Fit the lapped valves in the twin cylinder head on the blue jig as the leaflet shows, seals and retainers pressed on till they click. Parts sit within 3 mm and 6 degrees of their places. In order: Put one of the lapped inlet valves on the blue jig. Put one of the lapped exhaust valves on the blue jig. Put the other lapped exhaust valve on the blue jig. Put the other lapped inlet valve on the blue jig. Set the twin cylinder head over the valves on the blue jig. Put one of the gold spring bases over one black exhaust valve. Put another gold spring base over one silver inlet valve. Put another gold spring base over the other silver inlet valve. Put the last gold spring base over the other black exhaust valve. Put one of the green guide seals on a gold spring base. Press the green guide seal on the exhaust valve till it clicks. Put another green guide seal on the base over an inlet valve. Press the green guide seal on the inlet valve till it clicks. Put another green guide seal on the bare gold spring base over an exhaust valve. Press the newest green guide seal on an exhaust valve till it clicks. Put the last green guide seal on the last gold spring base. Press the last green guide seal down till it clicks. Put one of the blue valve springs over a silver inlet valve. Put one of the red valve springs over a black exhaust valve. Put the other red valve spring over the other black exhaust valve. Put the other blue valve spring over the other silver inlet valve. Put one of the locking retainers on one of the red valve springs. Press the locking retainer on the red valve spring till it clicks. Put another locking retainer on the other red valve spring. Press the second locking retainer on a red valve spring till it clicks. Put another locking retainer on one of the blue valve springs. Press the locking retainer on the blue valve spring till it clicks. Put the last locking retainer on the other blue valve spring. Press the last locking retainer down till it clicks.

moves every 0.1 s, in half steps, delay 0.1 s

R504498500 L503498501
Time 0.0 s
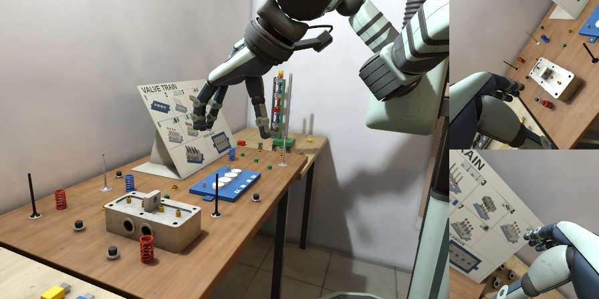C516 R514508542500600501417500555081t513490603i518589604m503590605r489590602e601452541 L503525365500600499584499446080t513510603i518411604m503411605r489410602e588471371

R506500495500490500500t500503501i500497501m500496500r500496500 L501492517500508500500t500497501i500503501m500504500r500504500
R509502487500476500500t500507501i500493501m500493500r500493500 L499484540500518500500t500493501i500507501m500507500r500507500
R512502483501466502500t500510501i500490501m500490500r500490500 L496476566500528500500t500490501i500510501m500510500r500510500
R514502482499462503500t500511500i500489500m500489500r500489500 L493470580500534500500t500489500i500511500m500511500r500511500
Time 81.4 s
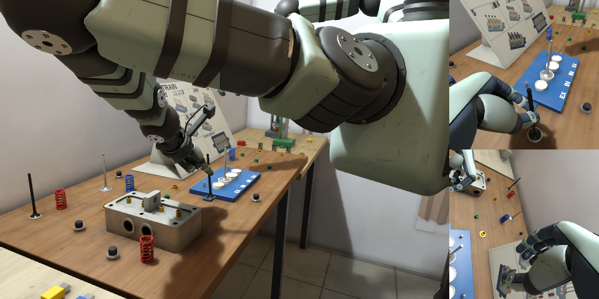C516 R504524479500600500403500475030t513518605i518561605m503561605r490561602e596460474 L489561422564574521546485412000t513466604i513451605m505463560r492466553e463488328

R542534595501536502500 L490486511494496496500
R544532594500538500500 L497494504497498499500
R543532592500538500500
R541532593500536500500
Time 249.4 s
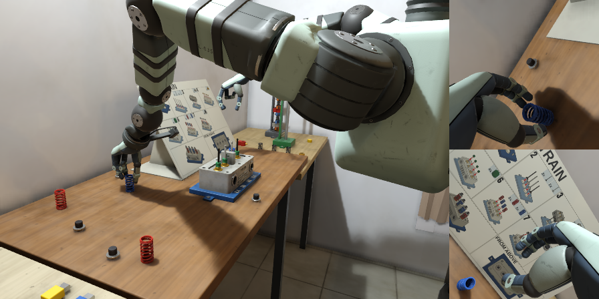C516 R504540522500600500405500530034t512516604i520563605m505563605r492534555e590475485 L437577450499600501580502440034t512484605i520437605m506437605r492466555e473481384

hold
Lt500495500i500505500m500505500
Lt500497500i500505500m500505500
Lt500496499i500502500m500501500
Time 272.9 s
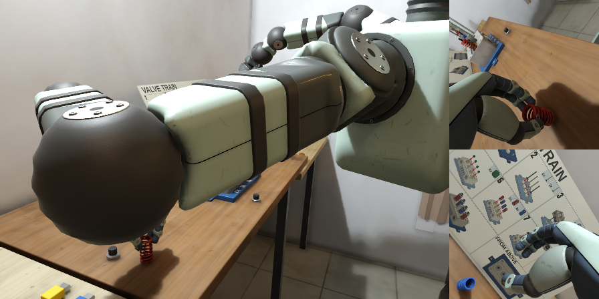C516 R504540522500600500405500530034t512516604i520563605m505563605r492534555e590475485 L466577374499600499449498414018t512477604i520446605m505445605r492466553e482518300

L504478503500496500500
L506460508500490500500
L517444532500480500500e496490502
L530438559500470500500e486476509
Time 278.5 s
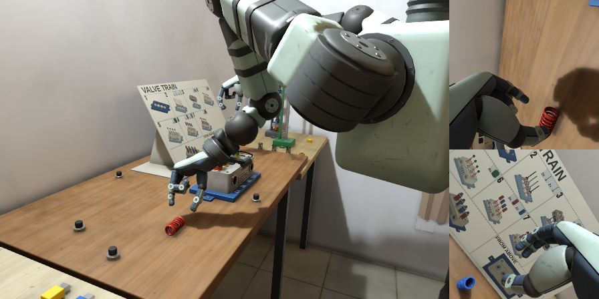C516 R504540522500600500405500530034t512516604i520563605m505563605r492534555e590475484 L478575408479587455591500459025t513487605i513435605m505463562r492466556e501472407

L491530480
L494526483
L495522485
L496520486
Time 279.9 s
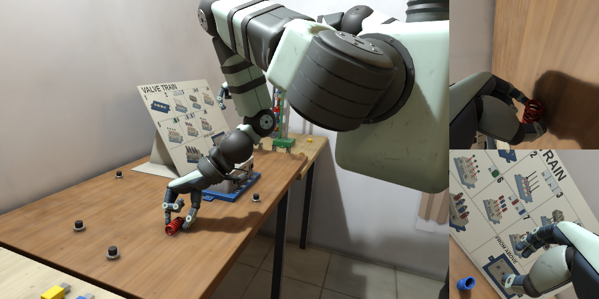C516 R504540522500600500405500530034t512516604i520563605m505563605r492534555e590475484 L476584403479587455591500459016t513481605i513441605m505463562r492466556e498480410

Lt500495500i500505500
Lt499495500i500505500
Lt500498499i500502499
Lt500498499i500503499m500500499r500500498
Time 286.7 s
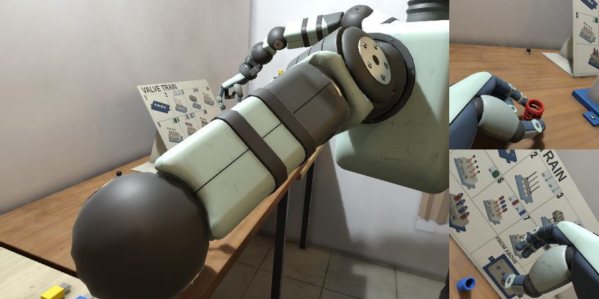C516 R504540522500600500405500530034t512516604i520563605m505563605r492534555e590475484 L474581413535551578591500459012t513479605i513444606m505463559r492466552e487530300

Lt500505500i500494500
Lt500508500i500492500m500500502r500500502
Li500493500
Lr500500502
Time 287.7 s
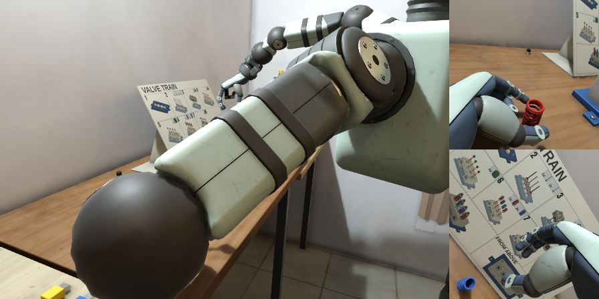C516 R504540522500600500405500530034t512516604i520563605m505563605r492534555e590475484 L474581413535551578591500459025t513487605i513435606m505463562r492466556e487530300

L492480479
L494480478
L494482478e482450504
L496482482e499472494
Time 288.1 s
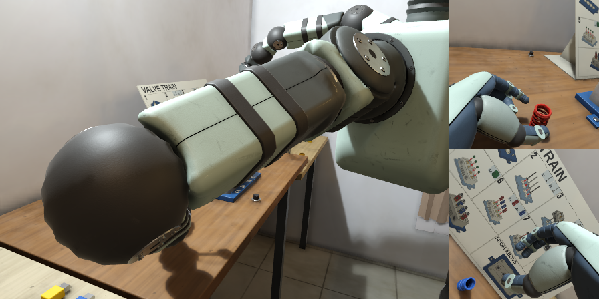C516 R504540522500600500405500530034t512516604i520563605m505563605r492534555e590475484 L472578409535551578591501459025t513487605i513435606m505463562r492466556e482520300

L495480480e526498475
L495480480
L496486486
L500494496
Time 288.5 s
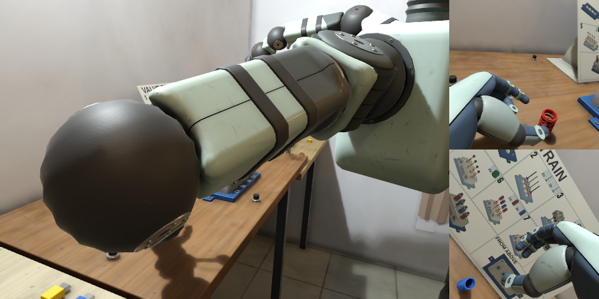C516 R504540522500600500405500530034t512516604i520563605m505563605r492534555e590475484 L471574405535551578591500459025t513487605i513435606m505463562r492466556e486518296

hold
hold
hold
Lt500500499
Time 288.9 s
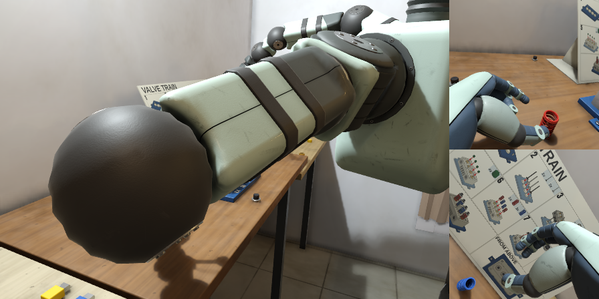C516 R504540522500600500405500530034t512516604i520563605m505563605r492534555e589475484 L471574405535551578591500459025t513487605i513435606m505463562r492466556e487518295

Lt500501500i500497500m500500502
Lt499508501i502490501m499498515
Lt499516500i504484500m499481534
Lt500520498i506483499m500462538
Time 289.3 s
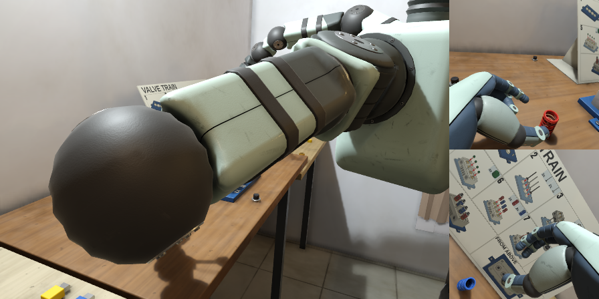C516 R504540522500600500405500530034t512516604i520563605m505563605r492534555e590475484 L471574405535551578591500459028t513489605i513432606m505464566r492466556e487518295

Lt500517498i504487499m501454529
Li504490498m501462511
Lm501478502
hold
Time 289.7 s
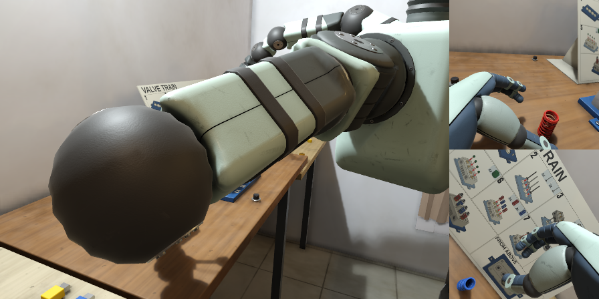C516 R504540522500600500405500530034t512516604i520563605m505563605r492534555e590475484 L471574405535551578591500459080t512510604i519413605m505420606r492466556e487518295

Li500499500
hold
hold
L504496505491512504500t500494501i500505501m500502499
L504492509482524508500t500490501i500508501m500505500
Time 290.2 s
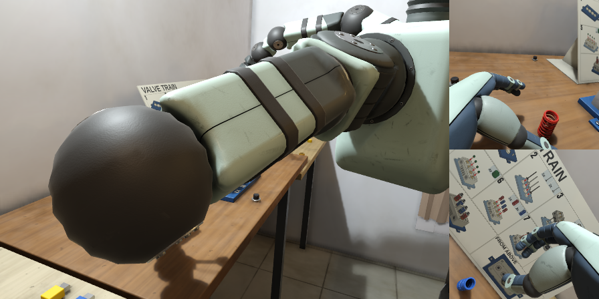C516 R504540522500600500405500530034t512516604i520563605m505563605r492534555e590475484 L471574405536552578591500458080t512510603i520411604m505410605r492466556e487518295

L504492509477528513500t500488501i500510501m500508500
L504492509478528515500t500488500i500510500m500510500
L505490511479528516500t500489500i500511500m500511500
L505490511479528516500t500488500i500511500m500512500
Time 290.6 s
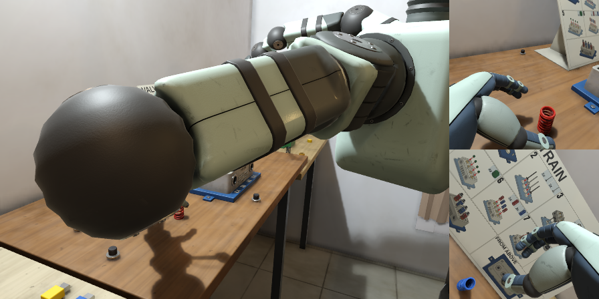C516 R504540522500600500405500530034t512516604i520563605m505563605r492534555e590475484 L471573406544565563582500443066t512498604i520421605m505418605r492466556e484515297

L507492510480528518500t500492500i500511500m500512500
L507492510482528517500t500493500i500505500m500512500
L507492510483530519500t500496500i500505500m500505500
L507492510483530521500i500503500m500505500
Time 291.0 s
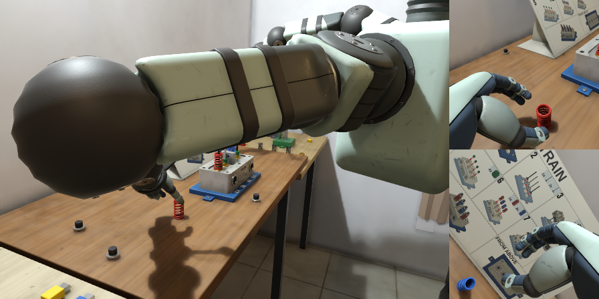C516 R504540522500600500405500530034t512516604i520563605m505563605r492534555e590475484 L472572408546578543568500427041t512487604i520434605m505432605r492466556e478511303

L507492510485528520500t501500500i500502500m500499500r500500499
L507492510486528522500t500501500i500501500m500501500r499500500
L507492510487528524500t500499500i500501500m500501500r500500499
L509492509489528523500t500499500
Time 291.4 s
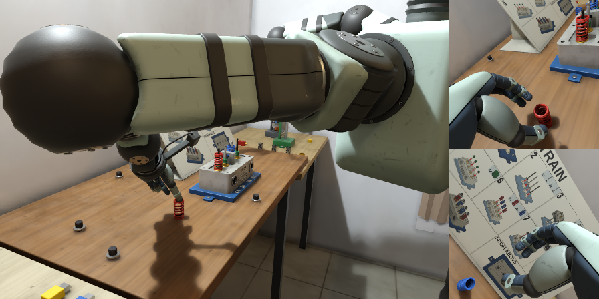C516 R504540522500600500405500530034t512516604i520563605m505563605r492534555e590475484 L473571410540588524551500414037t513485604i520436605m505435605r492466555e472506310

L509494509490528522500m500501500r501500500
L509494509491528524500r500500501
L509494509492528526500
L509492509492528526500
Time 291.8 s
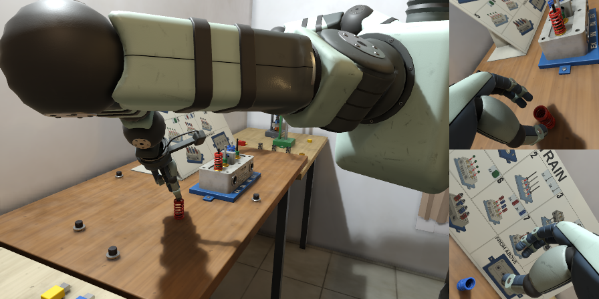C516 R504540522500600500405500530034t512516604i520563605m505563605r492534555e590475484 L474570412528596510532500405035t513485604i520437605m505437605r492466555e469501317

L511494508494528525500
L511494508497528526500
L510494507498528525500
L509494505499524522500
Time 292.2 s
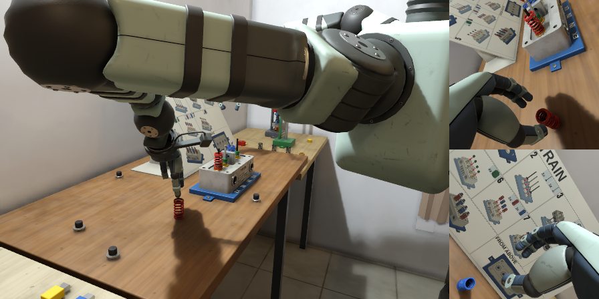C516 R504540522500600500405500530034t512516604i520563605m505563605r492534555e590475484 L475569413510599501511500401035t513485604i520437605m505437605r492466556e466496323

L506496504500514513500
hold
hold
L502500499500500500500
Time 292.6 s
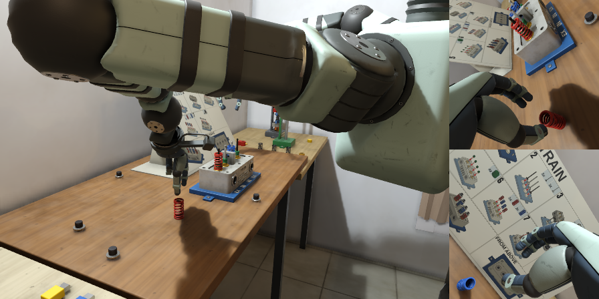C516 R504540522500600500405500530034t512516604i520563605m505563605r492534555e590475484 L475568414500600500499500400035t513485604i520437605m505437605r492466556e466495325

L501502497
L501520497
L501538497498500501500
L502542499
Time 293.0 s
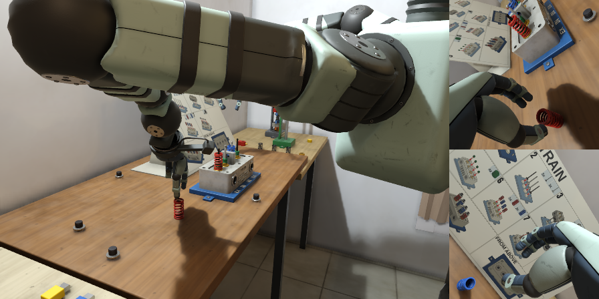C516 R504540522500600500405500530034t512516604i520563605m505563605r492534555e590475484 L475571414500600500499500400035t513485604i520437605m505437605r492466556e466495325

L500534500
L502520499
hold
hold
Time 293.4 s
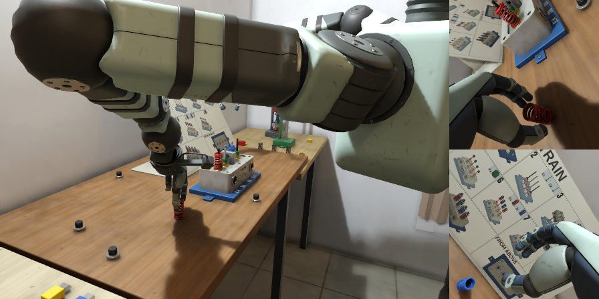C516 R504540522500600500405500530034t512516604i520563605m505563605r492534555e590475484 L475578414499600499499499400035t513485604i520437605m505437605r492466556e465497328

Lt500499500i500502500m500502500
Lt500495500i500505500m500505500
Li500505500
Li500505500m500505500
Lt500496500i500504500m500505500
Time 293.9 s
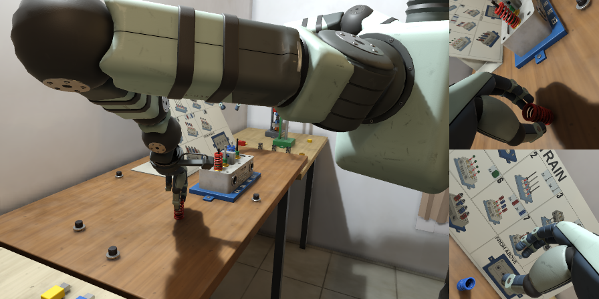C516 R504540522500600500405500530034t512516604i520563605m505563605r492534555e590475484 L475578414499600499499499400027t513481604i520441605m505441605r492466556e465497328

Lt500496500i500503500
Lt500499500m500501500
Lt500496499i500503499m500502499r500500498
Lt500498500i500501500m500501500r500500499
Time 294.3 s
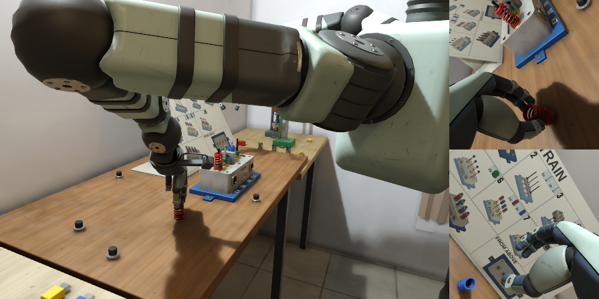C516 R504540522500600500405500530034t512516604i520563605m505563605r492534555e590475484 L475577414499600499499499400021t513478604i520445605m505445605r492466556e465497328

Lt500496499i500502499m500502499
Lr500500498
Li500503499m500502499
Lm500502500r500500498
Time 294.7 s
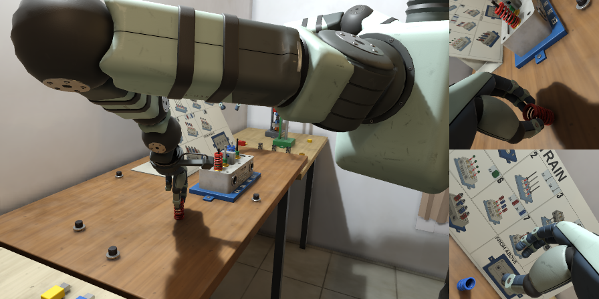C516 R504540522500600500405500530034t512516604i520563605m505563605r492534555e590475484 L475578414499600499499499400018t513477604i520446605m505446605r492466553e465497328

Lr500499498
hold
hold
L501498502
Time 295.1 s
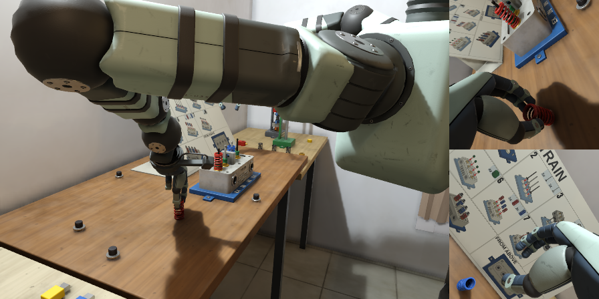C516 R504540522500600500405500530034t512516604i520563605m505563605r492534555e590475484 L475577414499600499499499400018t513477604i520446605m505446605r492465551e465497328

hold
hold
hold
L504478498501496502500
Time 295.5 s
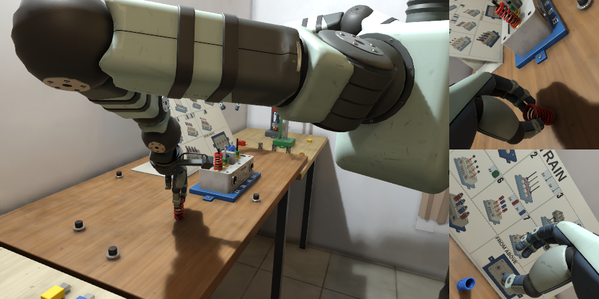C516 R504540522500600500405500530034t512516604i520563605m505563605r492534555e590475484 L474577414499600499499499400018t513477604i520446605m505446605r492465551e464497328

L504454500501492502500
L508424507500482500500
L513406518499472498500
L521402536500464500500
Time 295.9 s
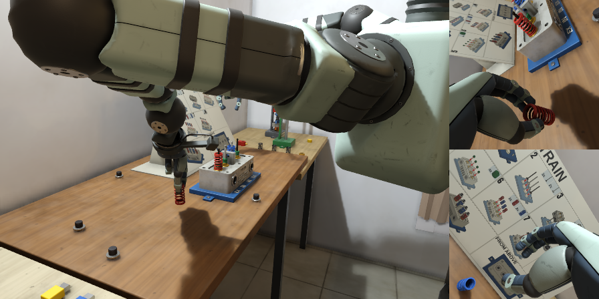C516 R504540522500600500405500530034t512516604i520563605m505563605r492534555e590475484 L475566415499600500509500400018t513477604i520446605m505446605r492465551e465494327

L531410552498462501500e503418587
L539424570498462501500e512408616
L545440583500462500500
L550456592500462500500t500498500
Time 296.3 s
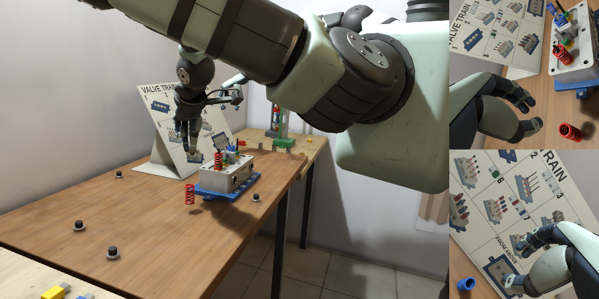C516 R504540522500600500405500530034t512516604i520563605m505563605r492534555e590475484 L483547430499600499538500408014t513474603i520448604m505447605r492465551e469471350

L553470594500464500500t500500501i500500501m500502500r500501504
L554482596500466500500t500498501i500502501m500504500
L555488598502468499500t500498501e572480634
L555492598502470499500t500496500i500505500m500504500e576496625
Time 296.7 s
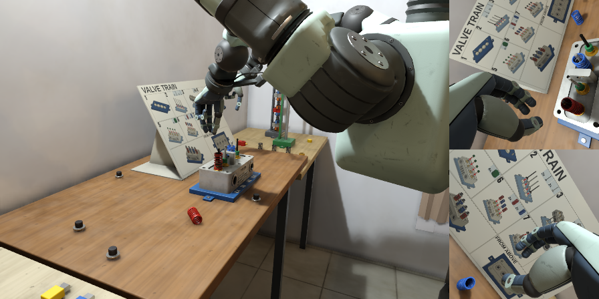C516 R504540522500600500405500530034t512516604i520563605m505563605r492534555e590475484 L492542449499600499558500418011t513473604i520449605m505450605r492466555e479461373

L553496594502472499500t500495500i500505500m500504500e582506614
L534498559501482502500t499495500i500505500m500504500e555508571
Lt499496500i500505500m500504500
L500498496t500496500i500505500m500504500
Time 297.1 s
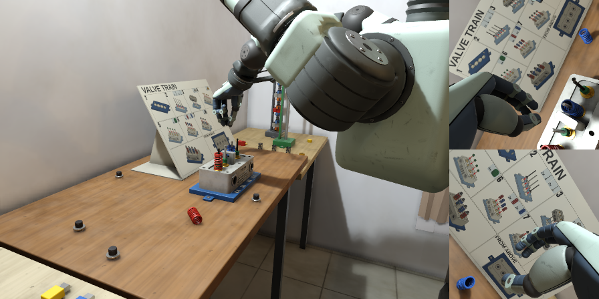C516 R505540522500600500405500530034t512516604i520563605m505563605r492534555e590475485 L502542465499600499570500429001t513468605i520455606m505455605r492466555e495461395

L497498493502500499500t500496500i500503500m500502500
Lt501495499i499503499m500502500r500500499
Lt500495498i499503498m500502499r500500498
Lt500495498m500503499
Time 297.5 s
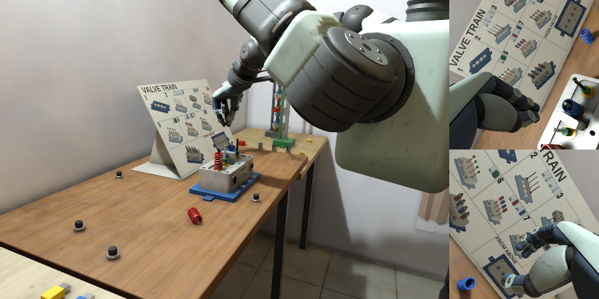C516 R504540522500600500405500530034t512516604i520563605m505563605r492534555e590475484 L501542465499600500571500429000t513465605i520459605m505457605r492466555e495461395

R501498497 Li500502499r500500498
Li501500500r500500498
Lt501497499i501496501m499503498
Lt501509502i502484503m499508491
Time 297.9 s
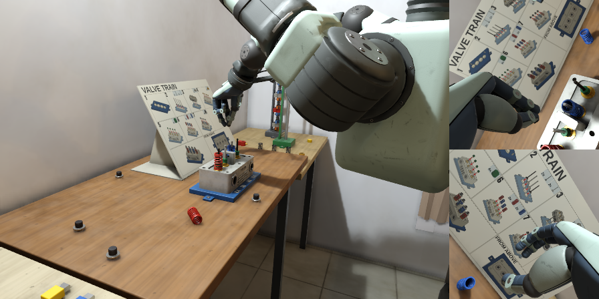C516 R504540522500600500405500530034t512516604i520563605m505563605r492534555e590475484 L501542465499600500570500429000t512465604i520460605m506458605r492466552e495461395

Lt500524503i500468504m498511476r500500501
Lt498540500i495457500m500507464r500500503
Lt500535498i494467498m501500469
Lt501525496i495479496m501496483r500500503
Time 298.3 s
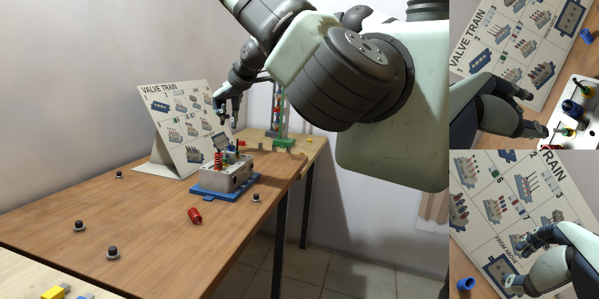C516 R504540522500600500405500530034t512516604i520563605m505563605r492534555e590475484 L501542465499600500570500429032t511493607i519427608m504469575r492466554e494461395

Li496489496
Lm500498497
hold
Lt500499500i499500500
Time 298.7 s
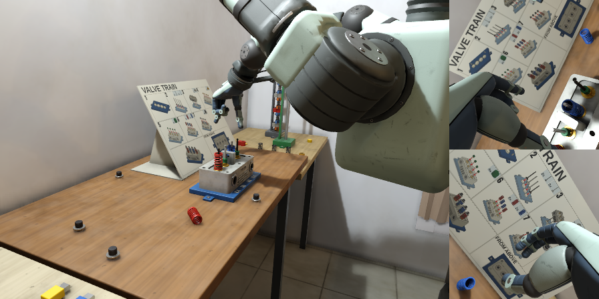C516 R504540522500600500405500530034t512516604i520563605m505563605r492534555e590475484 L501542465499600500570500429057t513510603i513415605m505464564r492466556e494461395

L500498491498510501500t500496501i499503500m500499499
L498498481497526504500t500493501i500507500
L493500470497534504500t500490501i500509500
L492506464497536504500t500489500i500510499
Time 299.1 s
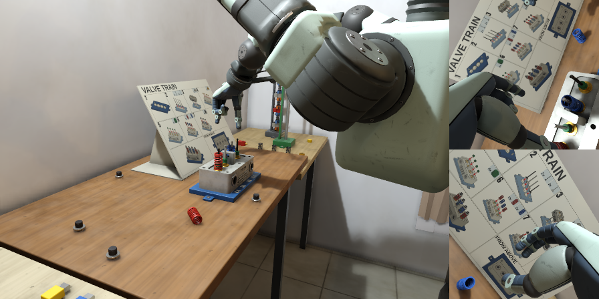C516 R504540522500600500405500530034t512516604i520563605m505563605r492534555e590475484 L501542463498600499561500421050t513505604i513421606m505463562r492466556e492461392

L492512464498538505500t500489500i500510500
L492516464498538505500t500489500i500510500
L492518464496538506500t500490500i500505500
L493518461498538505500t500497500i500504500
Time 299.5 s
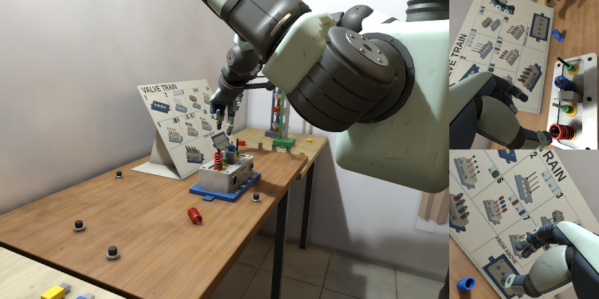C516 R504540522500600500405500530034t512516604i520563605m505563605r492534555e590475484 L499545455493600498538500407031t513492605i513433605m505463562r492466556e484462383

L493520461498536505500t500498500
L492520460498536505500t500501500
L493520461498538505500t500497500i500504500m500500498r500500498e458534449
L493520461501538506500t500499500i499500500m500501500r500500499
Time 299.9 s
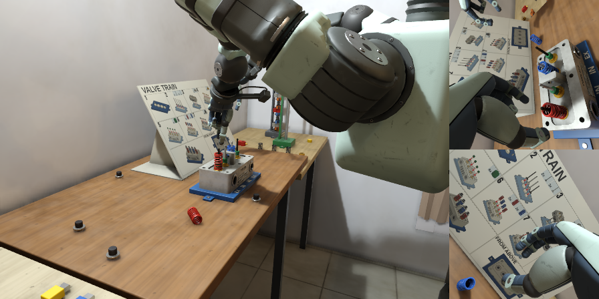C516 R504540522500600500405500530034t512516604i520563605m505563605r492534555e590475484 L496549447488599499511500401027t513489605i513435605m505463562r492466556e476465373

L492520460501538506500t500498500i500501500m500500501
L492522460501538506500i500498500m500500501r500500501
L492522460501538506500
L492522460501538506500i500499500
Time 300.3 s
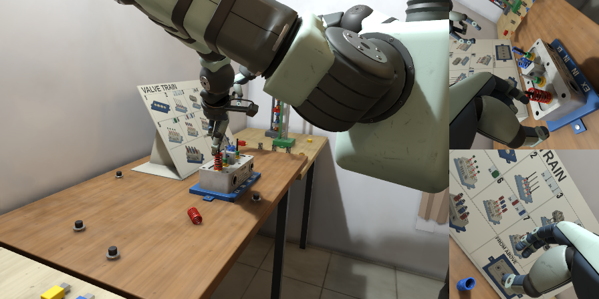C516 R504540522500600500405500530034t512516604i520563605m505563605r492534555e590475484 L494554438483599503480500402025t513487605i513435605m505463562r492466555e467474357

L492522460501538506500
L492522460503538505500
L492522460503538505500
L492522460503536505500
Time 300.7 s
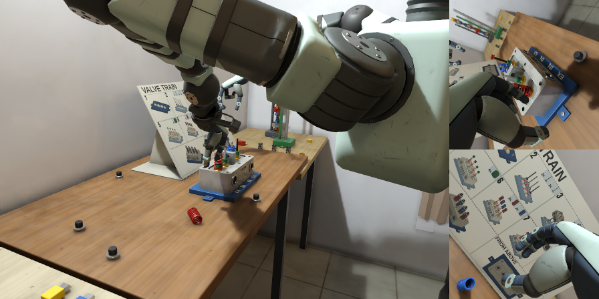C516 R504540522500600500405500530034t512516604i520563605m505563605r492534555e590475484 L492559431481598509457500410025t513487605i513435605m505463562r492466556e465480348

L492524460503536507500
L492522460505538506500
L492524460504538505500
L492524460504538505500
